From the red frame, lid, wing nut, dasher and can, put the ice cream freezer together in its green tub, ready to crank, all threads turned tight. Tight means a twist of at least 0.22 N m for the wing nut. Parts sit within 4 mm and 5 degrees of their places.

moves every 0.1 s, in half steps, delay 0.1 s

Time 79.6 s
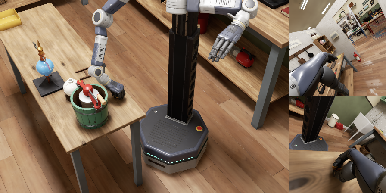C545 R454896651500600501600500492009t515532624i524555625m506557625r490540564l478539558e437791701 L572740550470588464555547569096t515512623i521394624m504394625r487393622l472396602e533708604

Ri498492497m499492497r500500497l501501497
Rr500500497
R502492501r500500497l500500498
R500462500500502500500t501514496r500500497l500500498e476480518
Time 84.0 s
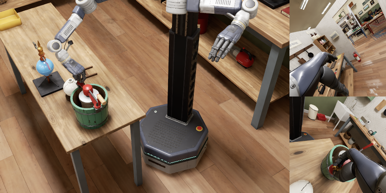C545 R405845634500600500591500458008t515532624i524554625m506556625r490543556l478542551e418764700 L572739550470588464555547569096t515512623i521394624m504394625r487393622l472396602e533708604

R499502502499606502500
R499500502497604501500e509496594
R500500500498586499500e501478563
R500500500498566499500e492464531
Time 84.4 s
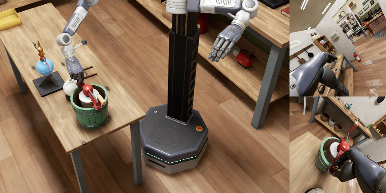C545 R405845634499600501541501409008t515532624i524554625m506556625r490543556l478542551e419765722 L573739550470588463555547569096t515512623i521394624m504394625r487393622l472396602e534708604

R500500500500556500500
R500500500500552500500
R501500503499544502500e476434478
R501500503499536502500
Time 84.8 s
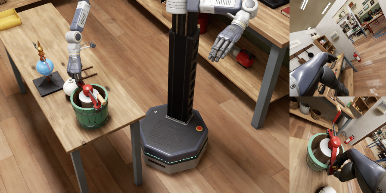C545 R405845634500600501497501400008t514532624i524554625m506556625r490543556l478542551e416755726 L572740550470588464555547569096t515512623i521394624m504394625r487393622l472396602e533708604

R504500501501530498500e492480482
R504502501499530497500
R504502501498532499500t504519493i498491496m500491496
R503500503500532500500t504521493i498490496m500490496
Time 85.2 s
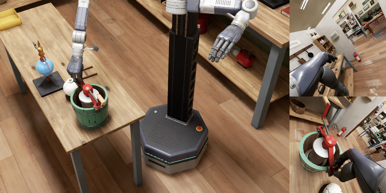C545 R405845634500600501473500404008t514532624i524554625m506556625r490543556l478542551e415750724 L572740550470588464555547569096t515512623i521394624m504394625r487393622l472396602e533708604

R503502503500536500500
R504502501500554500500m499489495
R502502501501578498500t505521493e556606498
R501502503501594498500
